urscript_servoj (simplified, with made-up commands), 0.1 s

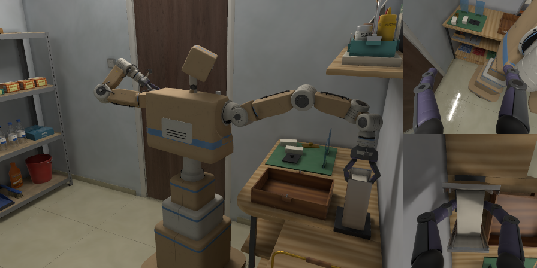R joints -3 119 -76 47 -42 65 -43, 0 -806 975, -15 -3 -99, -18 98 0, 46, tips 0 -31 146, 0 32 146. L joints 89 123 -33 126 -77 75 166, 166 365 1157, 36 -72 -60, -86 -50 7, 126, tips 0 75 146, 0 -74 147. Torso joints 440. Base. Camera -1228 -963 1554, 76 56 -33, 59 -81 -1
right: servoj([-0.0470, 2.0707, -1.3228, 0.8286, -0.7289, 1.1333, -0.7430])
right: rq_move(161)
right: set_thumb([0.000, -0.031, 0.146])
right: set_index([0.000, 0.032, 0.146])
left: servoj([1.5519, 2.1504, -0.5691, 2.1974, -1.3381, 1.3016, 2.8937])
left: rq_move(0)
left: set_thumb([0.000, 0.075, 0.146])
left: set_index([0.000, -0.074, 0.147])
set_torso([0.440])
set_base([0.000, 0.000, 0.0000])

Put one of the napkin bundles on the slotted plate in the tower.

right: servoj([-0.0056, 2.0151, -1.3141, 0.8487, -0.7284, 1.0501, -0.7290])
right: rq_move(191)
right: set_thumb([0.000, -0.023, 0.144])
right: set_index([0.000, 0.019, 0.143])
set_base([0.000, 0.000, -0.0003])
